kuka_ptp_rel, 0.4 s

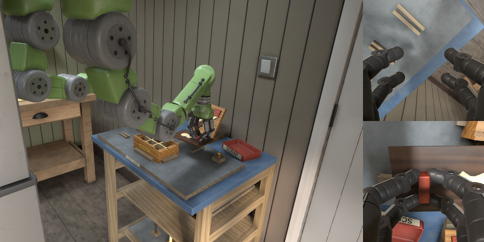R joints -11 22 23 72 111 158 29, 572 -102 912, 1 0 -100, -6 100 -1, 7, tips 19 -10 145, 18 13 146, -18 12 146, -18 -11 145. L joints 19 -16 79 50 117 152 45, 474 331 942, -1 -1 -100, -61 80 0, 50, tips 19 33 147, 18 -33 147, -18 -33 147, -18 33 147. Torso joints 722. Base. Camera -212 -707 1347, 69 63 -35, 69 -72 5

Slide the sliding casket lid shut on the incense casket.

R: PTP_REL {A1 3.62, A2 -28.51, A3 29.09, A4 0.53, A5 -5.41, A6 5.11, A7 -4.59}
R: GRIP(0.0)
L: PTP_REL {A1 -0.03, A2 0.14, A3 -0.06, A4 -0.11, A5 -0.02, A6 0.01, A7 0.01}
L: GRIP(49.8)
